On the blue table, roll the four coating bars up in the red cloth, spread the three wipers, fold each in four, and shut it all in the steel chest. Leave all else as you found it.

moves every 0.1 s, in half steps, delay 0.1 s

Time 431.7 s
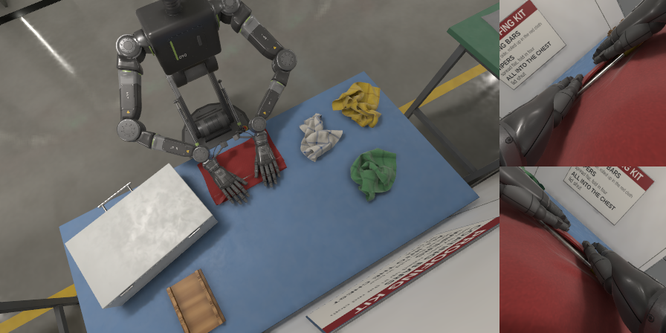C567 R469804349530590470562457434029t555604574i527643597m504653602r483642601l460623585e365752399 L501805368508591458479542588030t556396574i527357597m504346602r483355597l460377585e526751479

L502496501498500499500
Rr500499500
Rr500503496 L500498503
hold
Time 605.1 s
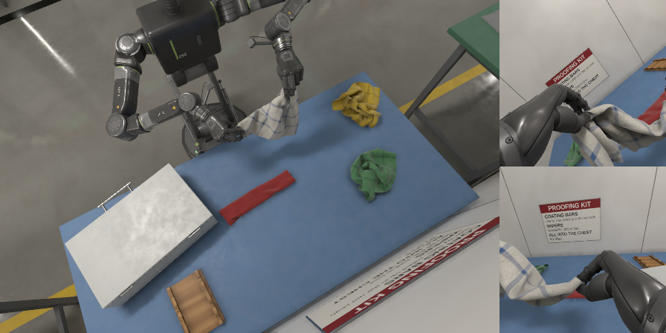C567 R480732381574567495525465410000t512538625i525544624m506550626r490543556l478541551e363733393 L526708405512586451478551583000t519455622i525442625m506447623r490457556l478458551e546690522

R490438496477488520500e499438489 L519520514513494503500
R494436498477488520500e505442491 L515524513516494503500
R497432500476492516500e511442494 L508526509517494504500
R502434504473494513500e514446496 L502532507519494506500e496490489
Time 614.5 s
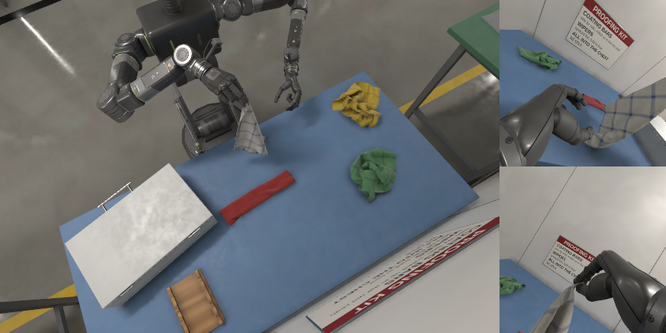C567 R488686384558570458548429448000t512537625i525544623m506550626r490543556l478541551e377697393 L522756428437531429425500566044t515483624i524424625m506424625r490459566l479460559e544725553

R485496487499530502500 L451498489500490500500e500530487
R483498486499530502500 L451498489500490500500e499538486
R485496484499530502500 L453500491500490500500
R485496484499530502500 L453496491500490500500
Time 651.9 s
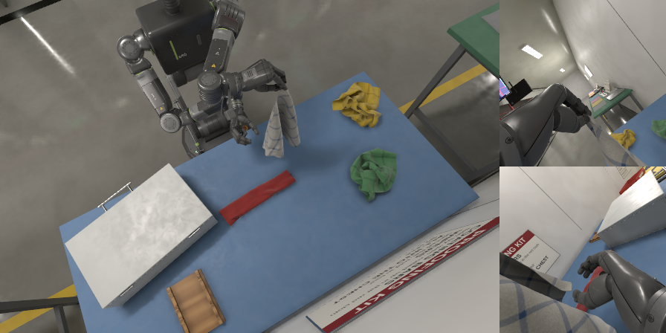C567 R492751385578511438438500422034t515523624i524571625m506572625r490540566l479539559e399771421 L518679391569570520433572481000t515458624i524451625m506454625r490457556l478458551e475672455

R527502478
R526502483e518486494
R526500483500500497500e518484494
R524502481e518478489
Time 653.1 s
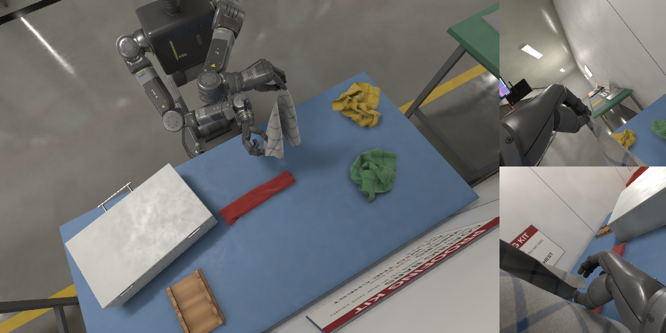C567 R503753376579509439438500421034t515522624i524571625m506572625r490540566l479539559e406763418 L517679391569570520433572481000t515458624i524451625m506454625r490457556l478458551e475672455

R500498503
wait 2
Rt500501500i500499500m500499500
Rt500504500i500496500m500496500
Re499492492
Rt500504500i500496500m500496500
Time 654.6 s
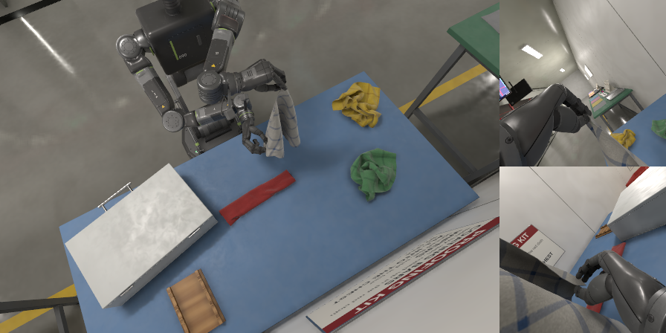C567 R503753376579509439438500421010t515533624i524558625m506559625r490540566l479539559e406762417 L517679391569570520433572481000t515458624i524451625m506454625r490457556l478458551e475672455

Rt500504500i500495500m500496500
Rt500504500i500495500m500496500
Rt500504500i500495500m500496500
Rt500504500i500495499m500495500
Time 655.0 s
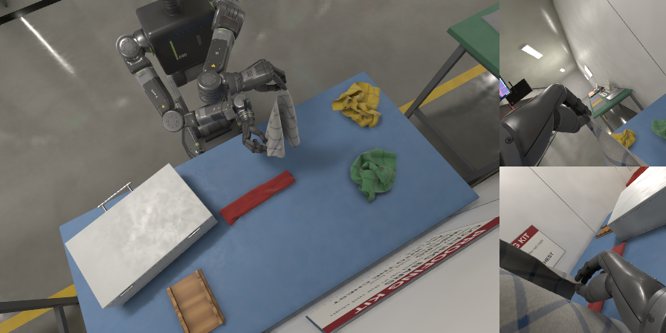C567 R503753376579508439439500421000t515538624i524552626m506554625r490540566l479539559e406762417 L517679391569570520433572481000t515458624i524451625m506454625r490457556l478458551e475672455

Rt500504500i500495499m500495500
Rt500505500m500495500
Rt500506500m500495500
Rt500508499m500497499
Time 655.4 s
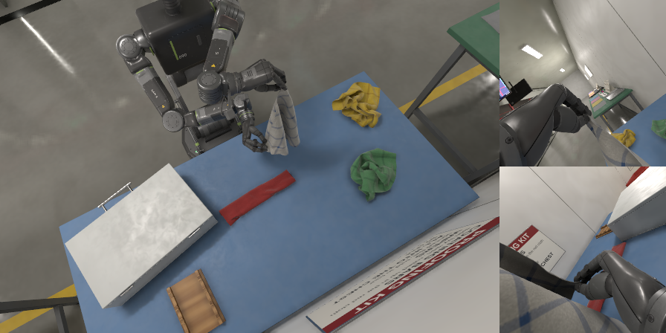C567 R503753376579508439439500421000t515538626i525549625m506551627r490540566l479539559e406762417 L517679391569570520433572481000t515458624i524451625m506454625r490457556l478458551e475672455

Rt501519494i497491497m499491495r500500498l500500499
Rt503529487i495486494m498485491r500500497l500500497
Rt504533484i494485493m498483490
Rr500500497l501500497
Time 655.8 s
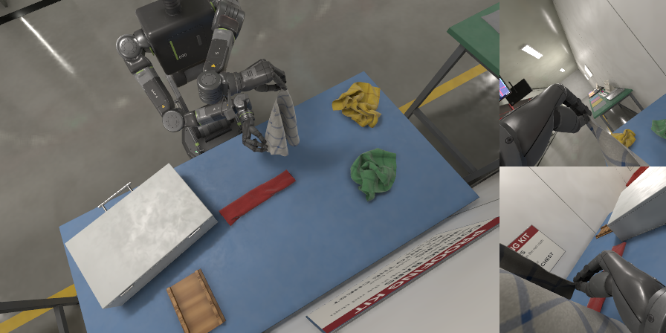C567 R503753376579508439439500421000t515541625i526547625m506550626r491540564l479539557e406762417 L517679391569570520433572481000t515458624i524451625m506454625r490457556l478458551e475672455

Rr500500497
R502498501l500500498e501492496
Rr499500497l500500498e502488491
Rl500500498
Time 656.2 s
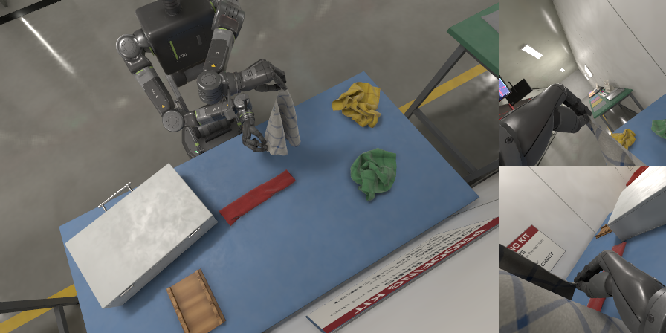C567 R504753376579508439439500421000t514542625i524548625m506549626r490540560l479539554e406761416 L517679391569570520433572481000t515458624i524451625m506454625r490457556l478458551e475672455

R500498503r500501497l500501498
Rl500501498
Rr500501498
R500498503l500501499
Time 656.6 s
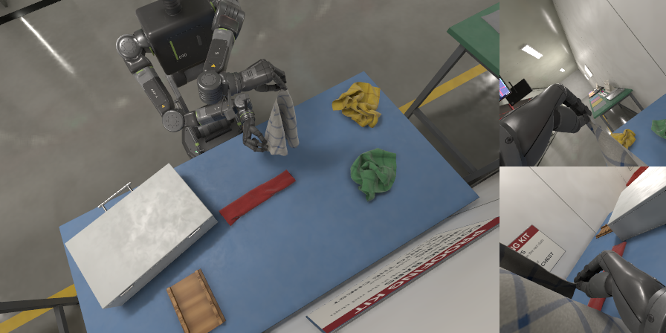C567 R504753376579508439439500421000t514542625i524548625m506549626r490541557l479540552e407761416 L517679391569570520433572481000t515458624i524451625m506454625r490457556l478458551e475672455

Rr499501499
Rl500501499
R500498503r500501499e501488493
Rr500501499
R502496501
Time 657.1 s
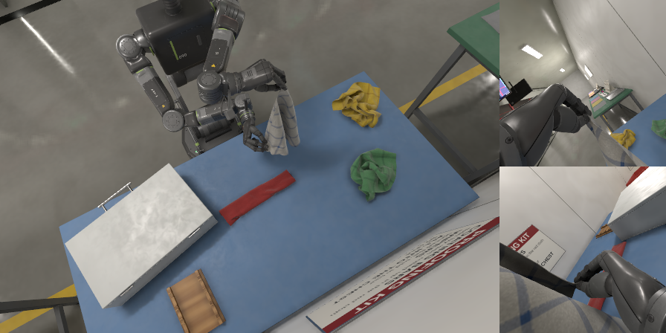C567 R504753377579508439439500421000t514542625i524548625m506549626r490542556l478542551e407759415 L517679391569570520433572481000t515458624i524451625m506454625r490457556l478458551e475672455

hold
Rr500501500
hold
hold
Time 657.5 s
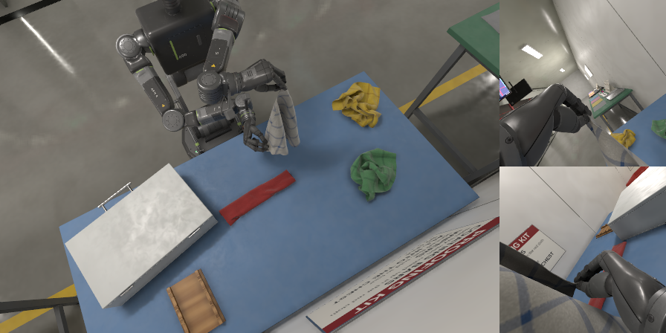C567 R504753376579508439439500421000t514542625i524548625m506549626r490543556l478542551e407759415 L517679391569570520433572481000t515458624i524451625m506454625r490457556l478458551e475672455

hold
R481490497505492507500 L500500506500508500500
R463482491507486514500 L499504507499518502500e539462531
R449476488508484515500 L498504509500524503500e555462537
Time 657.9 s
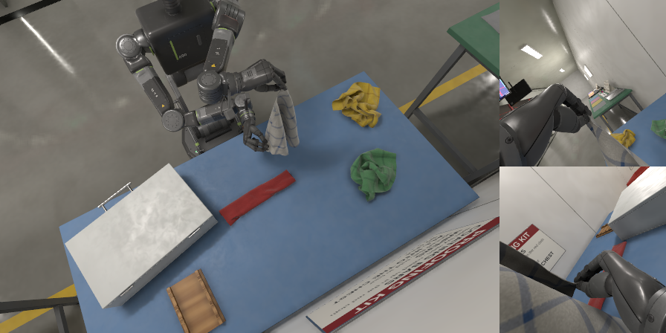C567 R502752376580512442441500419000t514542625i524548625m506549626r490543556l478542551e402759412 L518679391570570518432572483000t515458624i524451625m506454625r490457556l478458551e478668458

R453478491510484516500 L496504507500526503500e555472534
R454478489510482516500t504529486 L499504507499524504500e553480530
R457478489510482516500 L500504506499524504500
R457476489508484515500 L500504506500524503500e548486531
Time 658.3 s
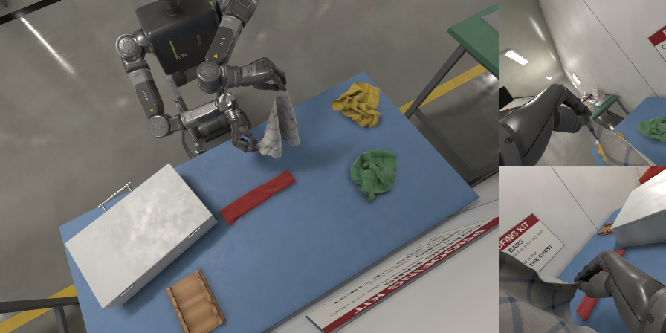C567 R493748374585525453452500412000t514543624i524548625m506549626r490543556l478542551e389756405 L517680391570571505429570495000t515458624i524451625m506454625r490457556l478458551e489663465

R460478492508484515500 L499506507500524503500
R465476491501482517500 L501504508500520503500
R472478492496480517500e448468474 L500502506500516503500
R475476492491478516500i494485493 L500502506500514503500
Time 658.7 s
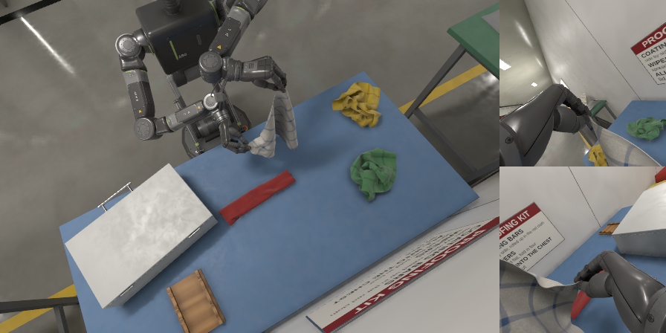C567 R485744372586536465463497407000t514543624i524549625m506549626r490543556l478542551e379751399 L517682392569572494428569507000t515458624i524452625m506453625r490457556l478458551e497660470

R478478492491480516500 L499502504500514503500
R478476492491480516500 L500502506500514503500
R480476493490480518500i492487494 L500502506500514503500
R480476493490480518500 L502502507500514503500
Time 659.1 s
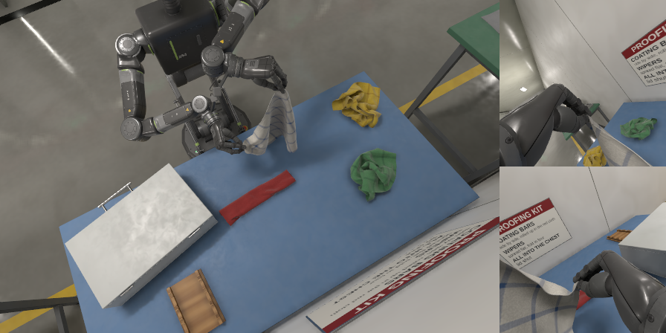C567 R480740370586544475478488403000t515544624i527548625m506549626r490543556l478542551e370744396 L517683392566574487428568514000t515457624i524452625m506453625r490457556l478458551e501659474

R481478494491478516500 L499502507500514503500
R480478493491478516500 L500502506500514503500
R480476493491480516500e461458490 L500504506502514501500
R480476493491480516500e463456491 L502504507502514501500
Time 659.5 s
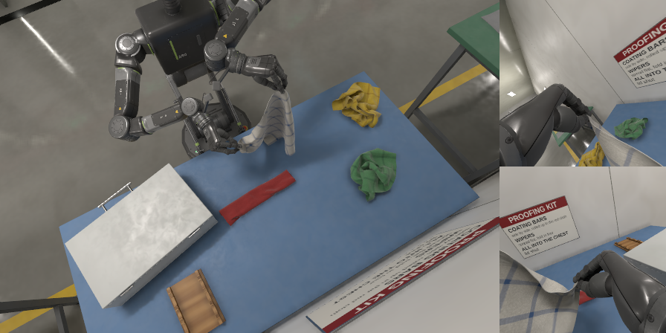C567 R476736369583553484494480402000t515544624i527548625m506549626r490543556l478542551e361737394 L517684392564575481428566522000t515457624i524452625m506453625r490457556l478458551e505659478

R481476494491480516500e466458494 L500502506500514503500
R481478494490478518500 L500500506499514502500
R481476494490480518500 L499502507499514502500
R481476491491480516500 L499504507500514503500e516498522
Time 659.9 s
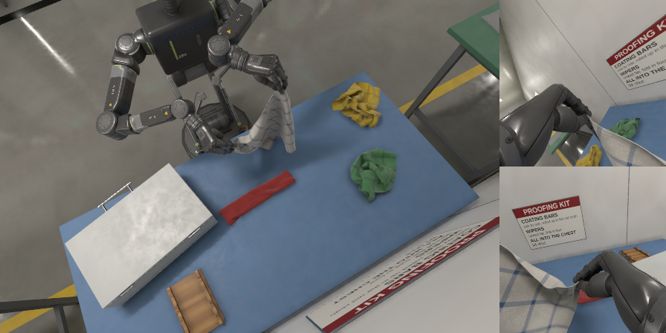C567 R472733368578562492512474404000t515544624i527548625m506549626r490543556l478542551e355729393 L517685392561575475430566529000t515457624i524452625m506453625r490457556l478458551e510659482

R482476493491480516500 L500502506500514503500
R480476493490478518500 L500504506502516501500
R478472494490480518500 L502504507500516503500
R476466495486486517500 L503506508500520503500
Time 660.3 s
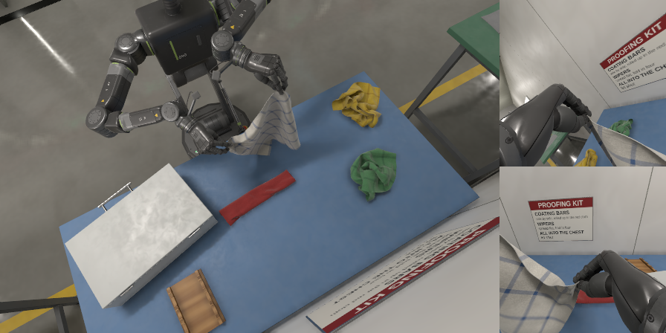C567 R468728366571571499529470409000t514544624i526547625m506549626r490543556l478542551e350721393 L517686393557576469433564537000t515457624i524452625m506453625r490457556l478458551e514659486

R474462496480494517500 L503508508499526504500
R471458496476498516500 L502512510500528506500
R471454496476498516500e483464504 L502512510500528506500
R470454495476498516500e482462506 L503512508500530506500e538516541
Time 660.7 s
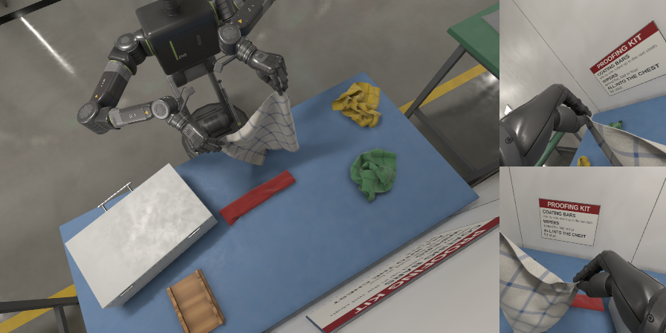C567 R462721364562578491537461415000t514544624i526547625m506549626r490543556l478542551e346715394 L517689394548578460438562548000t515457624i524453625m506453625r490457556l478458551e522662493

R470454495476498516500 L503512508500530506500
R473456495476498516500 L502512510499530504500
R474460496478498516500 L501514508499530504500
R479464497481500513500 L500516506500528506500
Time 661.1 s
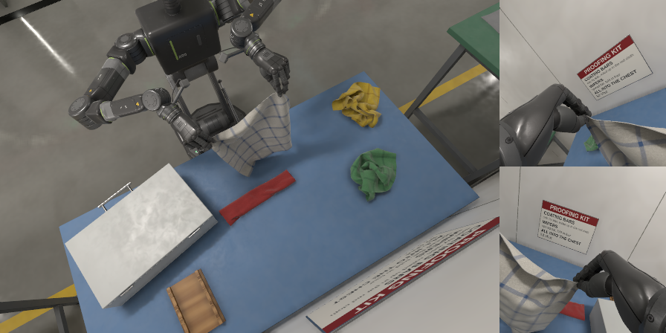C567 R456712362553582478543452424000t514544624i526547625m506549626r490543556l478542551e343708395 L517691395536579451448561560000t515457624i524453625m506453625r490457556l478458551e530666502

R480466499484500510500 L500516506502524504500
R484470500488502508500 L500516506502524501500
R484472500488502508500 L500514506500524503500
R489474501488502508500 L498516506500524503500e520522525
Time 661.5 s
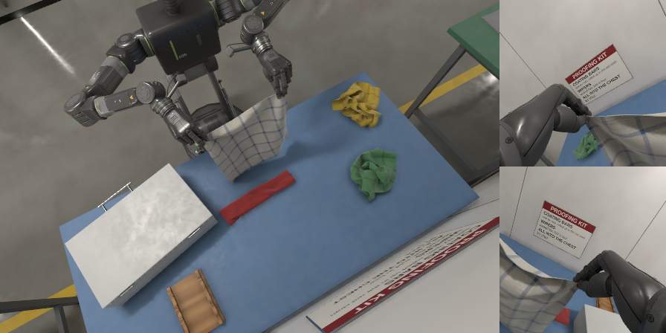C567 R452706361547583470546447428000t514544624i526547625m506549626r490543556l478542551e342705396 L517695395525581447458559569000t515457624i524453625m506453625r490457556l478458551e535672507

R487474500488504508500 L498516506502524504500e517518526
R487474500488504508500 L498516506500524503500
R487474500488502508500 L500514506500522503500
R492484501 L499508504500514503500
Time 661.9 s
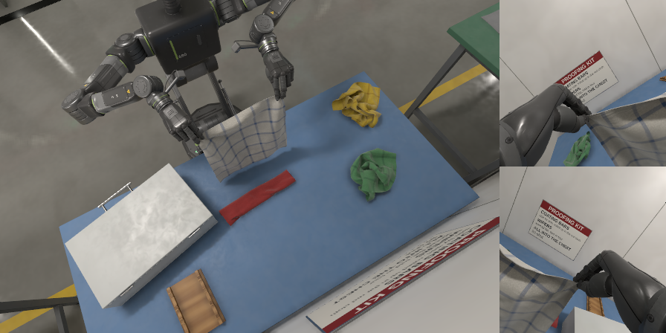C567 R449702360542582461548444432000t514544624i526547625m506549626r490543556l478542551e342702396 L516699396514581444469558576000t515457624i524453625m506453625r490457556l478458551e539676512

R496490502496500502500
hold
L499498502
hold
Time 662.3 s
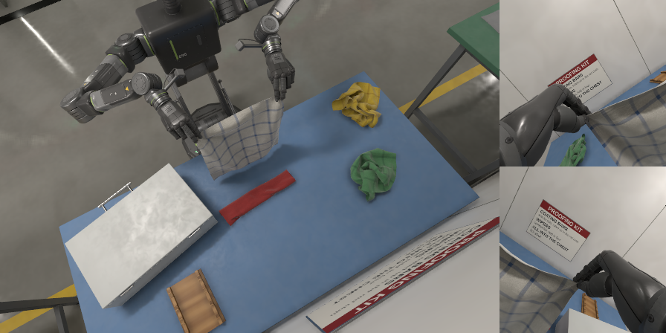C567 R448700360541582459549443434000t514544624i526547625m506549626r490543556l478542551e342702396 L516700396511582444471557577000t515457624i524453625m506453625r490457556l478458551e539677513

hold
hold
hold
hold
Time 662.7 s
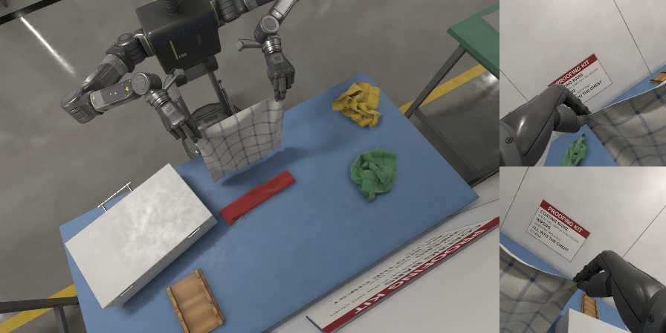C567 R448700360541582459549443434000t514544624i526547625m506549626r490543556l478542551e342702396 L516700396511582444471557577000t515457624i524453625m506453625r490457556l478458551e540677513

hold
hold
hold
hold
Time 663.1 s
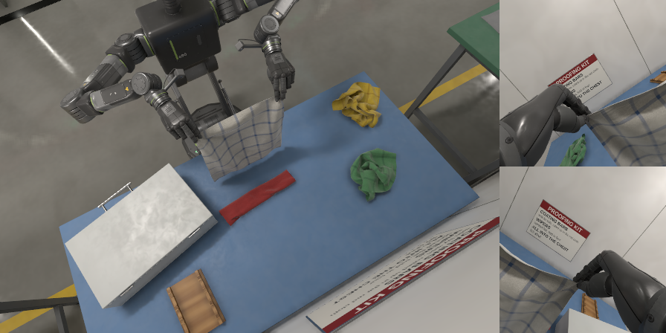C567 R448700360541582459549443434000t514544624i526547625m506549626r490543556l478542551e342702396 L516700396511582444471557577000t515457624i524453625m506453625r490457556l478458551e539677513

hold
hold
hold
hold
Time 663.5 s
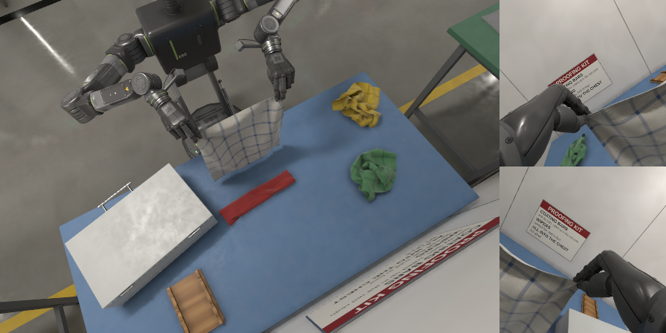C567 R448700360541582459549443434000t514544624i526547625m506549626r490543556l478542551e342702396 L516700396511582444471557577000t515457624i524453625m506453625r490457556l478458551e539677513

hold
hold
hold
hold
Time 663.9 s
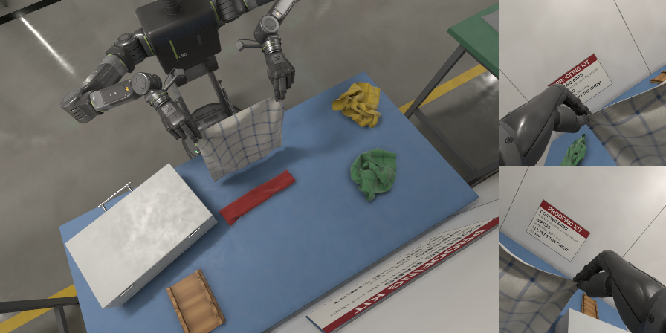C567 R448700360541582459549443434000t514544624i526547625m506549626r490543556l478542551e342702396 L516700396511582444471557577000t515457624i524453625m506453625r490457556l478458551e540677513

hold
hold
hold
hold
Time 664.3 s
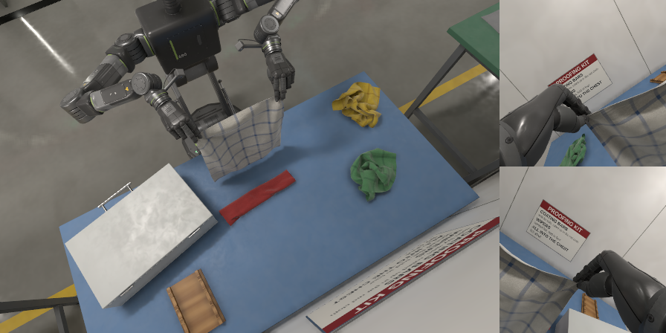C567 R448700360541582459549443434000t514544624i526547625m506549626r490543556l478542551e342702396 L516700396511582444471557577000t515457624i524453625m506453625r490457556l478458551e539677513

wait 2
B500503500
B500511500
R502498504 B501522500
B502533500
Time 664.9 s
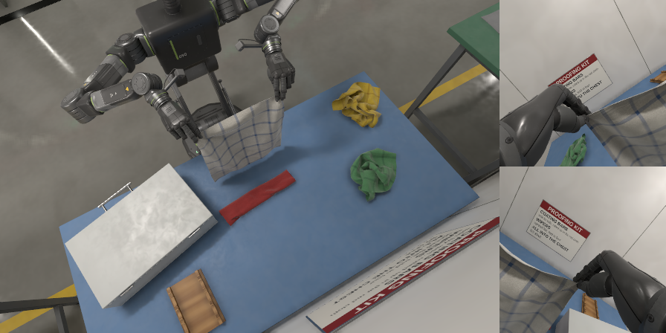C567 R450700361541582460548443434000t514544624i526547625m506549626r490543556l478542551e346702398 L517700396512582444472557577000t515457624i524453625m506453625r490457556l478458551e544677515

B502542501
B502550501
B502556501
B502560501
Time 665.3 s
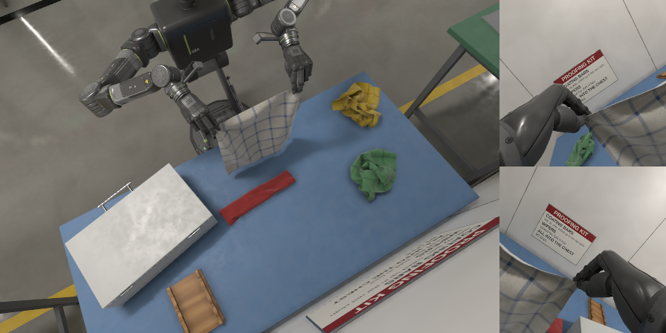C567 R469700370541582459549443434000t514544624i526547625m506549626r490543556l478542551e365702407 L536700405511582444471557577000t515457624i524453625m506453625r490457556l478458551e562677524

B502561501
B502562501
B502562501
B502559501
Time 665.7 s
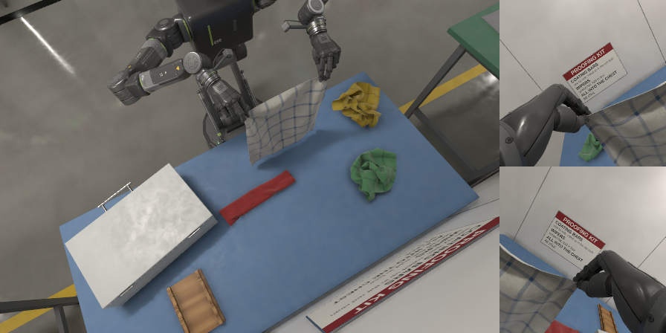C567 R493700381541582460549443434000t514544624i526547625m506549626r490543556l478542551e389702418 L560700417512582444471557577000t515457624i524453625m506453625r490457556l478458551e586677536

B502554500
B502548500
B502540501
B501530501
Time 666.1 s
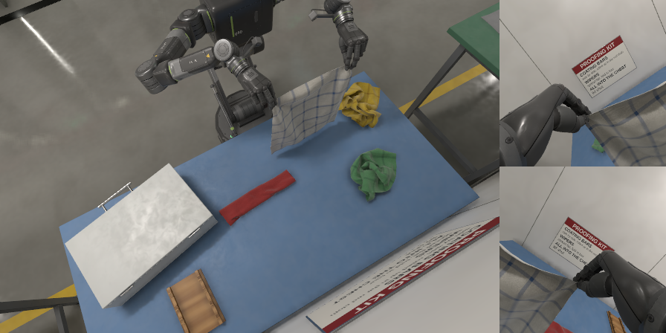C567 R514700392541582459549443434000t514544624i526547625m506549626r490543556l478542551e408702427 L582700428511582444471557577000t515457624i524453625m506453625r490457556l478458551e605677545

B500520500
B500510500
hold
hold
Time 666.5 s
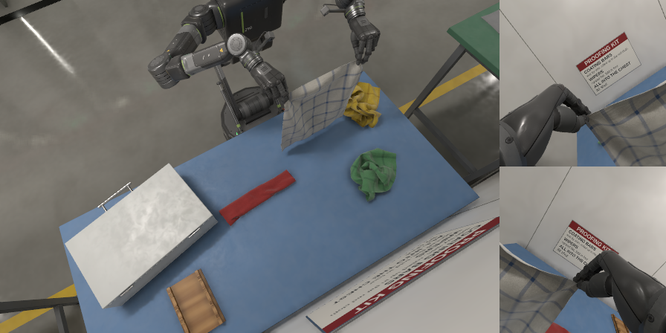C567 R521700395541582459549443434000t514544624i526547625m506549626r490543556l478542551e413702430 L588700431512582444471557577000t515457624i524453625m506453625r490457556l478458551e610677547

hold
hold
hold
hold
